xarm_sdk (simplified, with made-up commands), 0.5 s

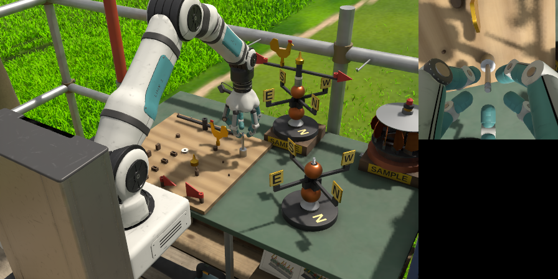R 671 54 117, 0 0 -100, 35 -94 0, 38, tips 0 -27 147, 26 -9 147, 15 22 147, -16 22 147, -25 -8 147. Base. Camera -421 -590 901, 68 49 -54, 56 -83 -5
arm.set_servo_cartesian([671.2, 53.7, 117.1, 179.8, 0.0, 20.8])
arm.set_gripper_position(205)
arm.move_thumb(0.0, -27.4, 146.8)
arm.move_index(25.7, -8.7, 146.8)
arm.move_middle(15.4, 21.8, 146.6)
arm.move_ring(-15.9, 21.9, 146.5)
arm.move_little(-25.3, -8.4, 146.5)
base.move(0.0, 0.0, 0.0)

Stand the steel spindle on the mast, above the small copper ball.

arm.set_servo_cartesian([670.7, 54.3, 49.6, 179.8, 0.0, 20.8])
arm.set_gripper_position(206)
arm.move_thumb(0.0, -27.1, 147.0)
arm.move_index(25.7, -8.8, 146.9)
arm.move_middle(15.5, 22.2, 146.7)
arm.move_ring(-16.3, 21.6, 146.8)
arm.move_little(-25.7, -8.5, 146.8)
base.move(-0.1, 0.1, 0.0)
